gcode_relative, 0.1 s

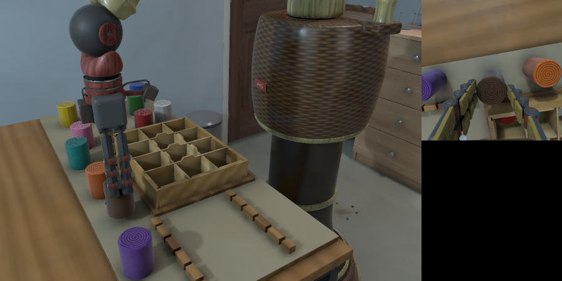R 684 259 875, 1 0 -100, 1 -100 0, 54. Base. Camera 757 877 1257, -36 -81 -45, -91 41 0

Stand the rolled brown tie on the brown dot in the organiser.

G91 G1 X-9.9 Y-12.1 Z14.4 A0.0 B0.0 C0.0 S49.6
